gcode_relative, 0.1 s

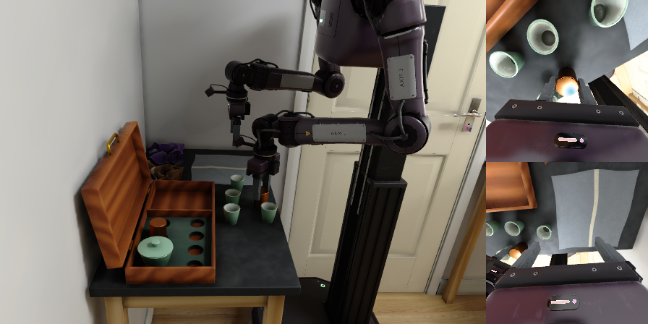R 357 -115 167, 0 0 -100, 0 -100 0, 110. L 284 74 57, 0 0 -100, -64 -77 0, 42. Base. Camera 454 1040 600, -10 -90 -41, -99 8 6

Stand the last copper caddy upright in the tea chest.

T2 G91 G1 X-0.1 Y0.1 Z12.3 A0.0 B0.0 C0.0 S36.8
